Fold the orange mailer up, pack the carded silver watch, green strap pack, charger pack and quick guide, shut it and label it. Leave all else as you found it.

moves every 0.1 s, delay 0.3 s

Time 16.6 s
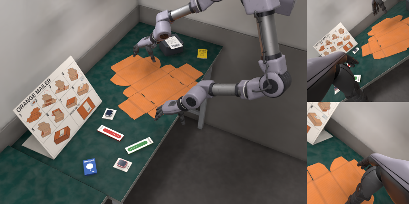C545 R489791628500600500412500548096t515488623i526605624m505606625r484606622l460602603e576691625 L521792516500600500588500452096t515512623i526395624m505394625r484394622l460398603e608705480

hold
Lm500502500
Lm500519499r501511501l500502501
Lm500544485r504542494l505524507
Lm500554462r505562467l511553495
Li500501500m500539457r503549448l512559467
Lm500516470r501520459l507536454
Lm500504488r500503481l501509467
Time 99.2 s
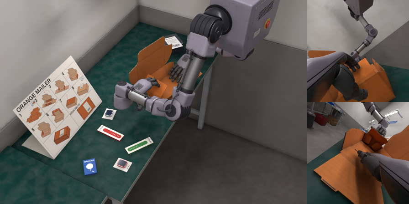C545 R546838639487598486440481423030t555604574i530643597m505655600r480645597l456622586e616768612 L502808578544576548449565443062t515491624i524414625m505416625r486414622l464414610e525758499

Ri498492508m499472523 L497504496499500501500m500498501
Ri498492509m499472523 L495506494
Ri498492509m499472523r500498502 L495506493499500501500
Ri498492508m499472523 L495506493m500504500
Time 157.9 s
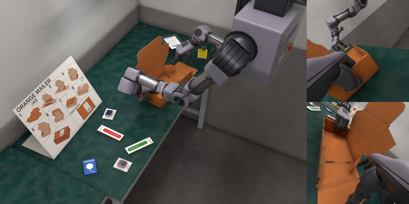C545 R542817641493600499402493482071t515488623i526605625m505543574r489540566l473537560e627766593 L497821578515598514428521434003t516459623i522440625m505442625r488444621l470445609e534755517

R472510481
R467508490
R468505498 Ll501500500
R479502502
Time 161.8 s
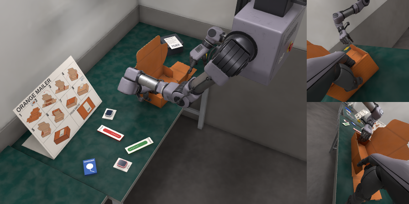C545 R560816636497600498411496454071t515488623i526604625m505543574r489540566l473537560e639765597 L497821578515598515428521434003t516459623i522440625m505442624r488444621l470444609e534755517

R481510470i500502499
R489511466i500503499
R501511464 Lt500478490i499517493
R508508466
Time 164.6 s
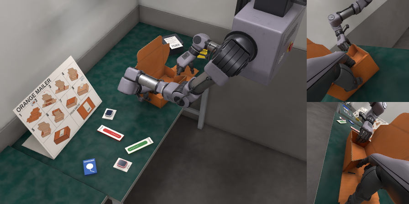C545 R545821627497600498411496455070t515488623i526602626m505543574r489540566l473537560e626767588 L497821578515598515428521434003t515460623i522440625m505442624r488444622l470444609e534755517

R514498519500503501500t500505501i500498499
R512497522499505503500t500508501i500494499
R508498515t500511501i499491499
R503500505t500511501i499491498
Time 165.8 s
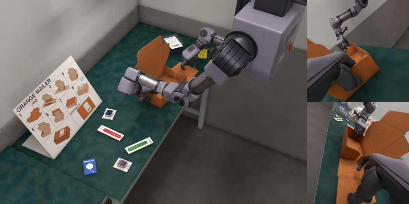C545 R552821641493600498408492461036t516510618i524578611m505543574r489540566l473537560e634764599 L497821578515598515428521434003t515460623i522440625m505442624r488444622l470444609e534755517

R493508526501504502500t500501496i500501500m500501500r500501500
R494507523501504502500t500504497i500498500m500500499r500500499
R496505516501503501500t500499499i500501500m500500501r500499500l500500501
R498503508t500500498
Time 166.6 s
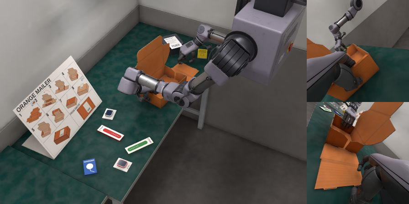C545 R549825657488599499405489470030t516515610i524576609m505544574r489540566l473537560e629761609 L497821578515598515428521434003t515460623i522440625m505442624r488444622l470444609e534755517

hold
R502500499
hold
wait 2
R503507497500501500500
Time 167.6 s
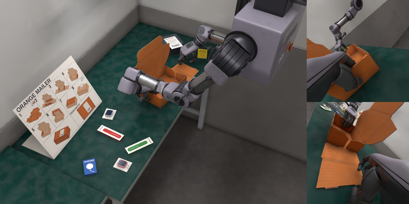C545 R550827656488599500405489471029t516516609i524577609m505544575r489540566l473537560e630761608 L497821578515598515428521434003t515460623i522440625m505442624r488444622l470444609e534755517

R500502499
R498502496t499500500
R495502493
R493502491
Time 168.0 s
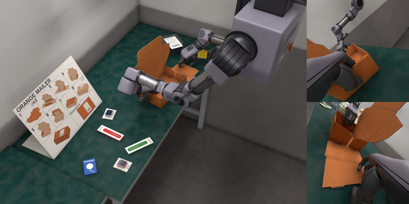C545 R550830655488599500405489472029t516516608i524577609m505544575r489540566l473537560e629762607 L497821578515598515428521434003t515460623i522440625m505442624r488444622l470444609e534755517

R494502491
R496502493
R497502494
Rt503502500
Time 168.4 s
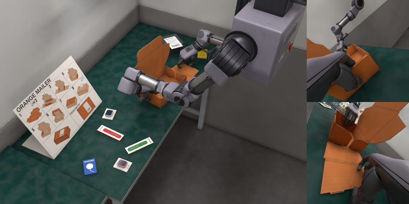C545 R548830653489599501405489472030t514515608i524577609m505544575r489540566l473537560e628763605 L498821578515598514428521434004t515460623i522440625m505442624r488444622l470444609e534755517

hold
R498501496t504503500
R498500496
R499499496
R499498496t505504499
R499495497
R499492497t505505499
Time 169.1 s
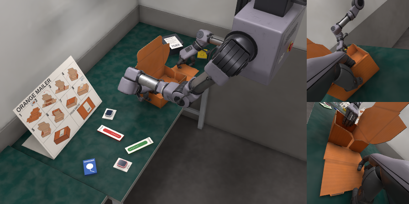C545 R548829653489599501405489471031t513514609i524577609m505544575r489540566l473537560e628763605 L498821578515598514428521434004t516460623i522440625m505442624r488444622l470444609e534755517

R499491496
R498490495
R498487495t504505498
R497485494
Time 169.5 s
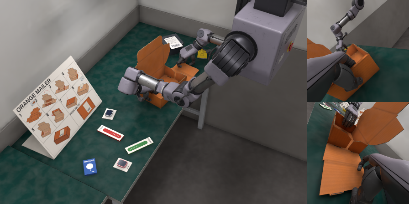C545 R548827653488599501405489471030t515515609i524577609m505544575r489540566l473537560e630763605 L497821578515598514428521434004t515460623i522440625m505442624r488444622l470444609e534755517

R497490495
R498495495
hold
R499500497
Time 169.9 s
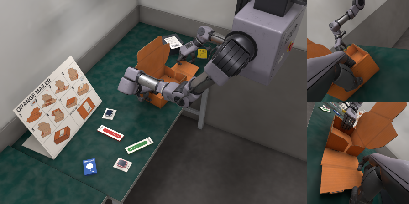C545 R548821652488599501405489471028t516517608i524577609m505544575r489540566l473537560e631763605 L497821578515598514428521434004t515460623i522440625m505442624r488444622l470444609e534755517

hold
Rt502501500
R499499497
R497493495
R496485492
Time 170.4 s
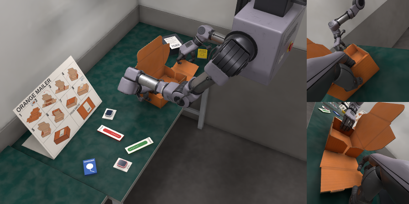C545 R547820652488599500405489471028t517517608i524577609m505544575r489540566l473537560e631763605 L497821578515598514428521434004t515460623i522440625m505442624r488444622l470444609e534755517

R494479489498498501500
R492477487496496501500t501501500
R490476485496495502500
R489476482496494503500
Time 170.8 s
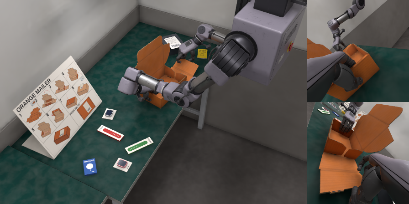C545 R546816651488599500405489471029t516516608i524577609m505544575r489540566l473537560e631763604 L497821578515598514428521434004t515460623i522440625m505442624r488444622l470444609e534755517

R488478480497493504500
R487479480498493504500
R486482479498493504500
R486484478497492503500
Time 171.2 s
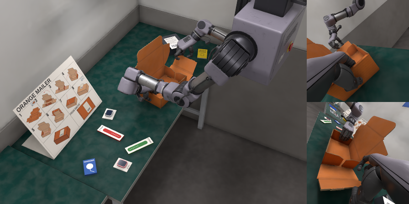C545 R542806644485599495408484464029t516516608i524577609m505544575r489540566l473537560e630763604 L497821578515598514428521434004t515460623i522440625m505442624r488444622l470444609e534755517

R485486476497492503500
R484489476498493504500
R484492476498494504500
R484493477498494503500t500501500
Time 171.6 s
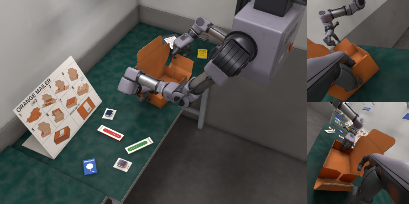C545 R535797634480597489414478453029t516516608i524577609m505544575r489540566l473537560e624764601 L497821578515598514428521434004t515460623i522440625m505442624r488444622l470444609e534755517

R490496485498496502500t500501501
Rt499501501
hold
hold
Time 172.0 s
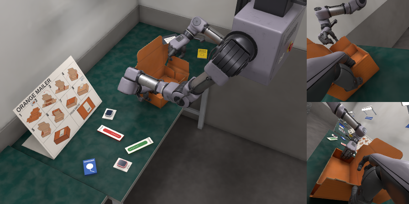C545 R529794626477596486419473448029t517516608i524577609m505544575r489540566l473537560e618765596 L497821578515598514428521434004t515460623i522440625m505442624r488444622l470444609e534755517

hold
Rt499500499
hold
hold
hold
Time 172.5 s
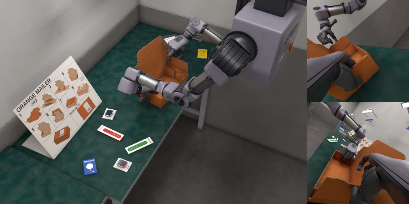C545 R529794626477596485420472448029t516516609i524577609m505544575r489540566l473537560e618765596 L497821578515598514428521434003t515460623i522440625m505442624r488444622l470444609e534755517

hold
hold
Rt501500500
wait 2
R500500499
R502500502500499500500
R514502516500495500500
R528503531500492500500
R534504540499492501500
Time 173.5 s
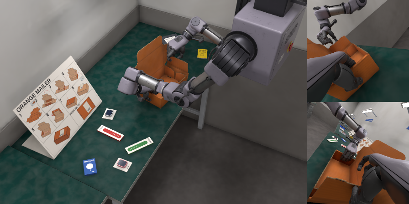C545 R529794626477596485420472447029t516516608i524577609m505544575r489540566l473537560e618764596 L497821578515598515428521434003t515460623i522440625m505442624r488444622l470444609e534755517

R535505541498492502500
R536506540496492504500
R537507539495493505500
R538509539494493506500
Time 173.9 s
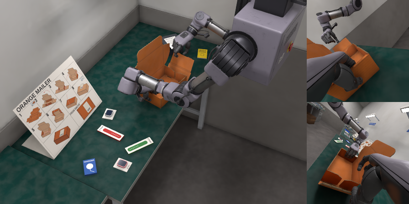C545 R541796640477596481427470439029t516516608i524577609m505544575r489540566l473537560e628759613 L497821578515598515428521434003t515460623i522440625m505442624r488444622l470444609e534755517

R538512534493493506500
R539515529493493507500
R537517521493493506500
R526513512495495504500
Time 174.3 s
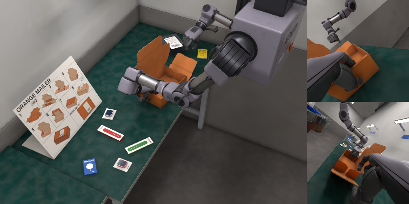C545 R557799655472591470437459434029t516516608i524577609m505544575r489540566l473537560e634750628 L497821578515598515428521434003t515460623i522440625m505442624r488444622l470444609e534755517

R512506505498497502500 Lt503477490r500503499
R504503501499499500500
hold
R501501499
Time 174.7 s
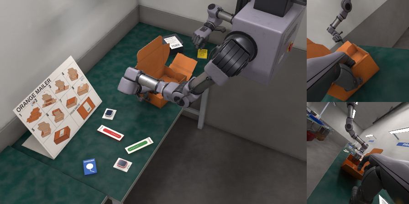C545 R568804661467586462445450433029t516516608i524577609m505544575r489540566l473537560e631745634 L497821578515598515428521434003t516460623i522440625m505442624r488444622l470444609e534755517

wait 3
Rt500500501i500501502
Rt499496507i500507509m500501511r500499505l500500501
Rt499487514i501517515m500512532r500502526l501498514
Rt499477513i502522512m500541546r498529550l499510538
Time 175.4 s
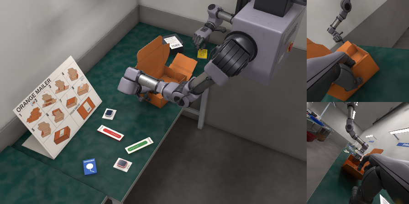C545 R568804661468587461445450434029t516516608i524577610m505544575r489540566l473537560e630745634 L497821578515598515428521434003t516460623i522440625m505442624r488444622l470444609e534755517

Rt500477507i501517505m500554537r496557548l492543546
Rm500543516r495556526l487563526
Ri500504499m500522501r497538504l490547505
Rm500512499r498517498l495524494
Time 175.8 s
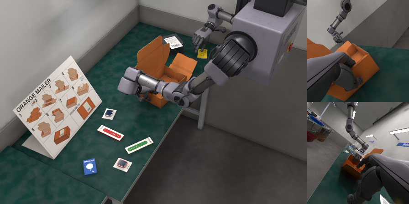C545 R568804661468587461445450434082t514493624i526602625m505580624r487567618l471550601e630745634 L497821578515598515428521434003t516460623i522440625m505442624r488444622l470444609e534755517

Rl498509496
hold
Rt500506501i500499500m500498500r500499500l500499501
R500503498t500510501i500495501m500494500r500495500l501495503
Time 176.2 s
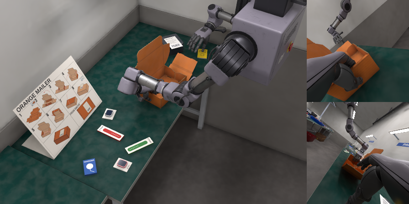C545 R568804661468587461445450434096t515488623i526605624m505606625r484605622l461600604e630745634 L497821578515598515428521434003t516460623i522440625m505442624r488444622l470444609e534755517

R499506496t500512501i499493501m500491500r501492500l502492504
R498508495t500511500i499491500m500490500r501490500l502492504
R498508496t500506500i499490500m500489500r501490500l502492503
R497507496t500506500i499490500m500489500r501490500l501496501
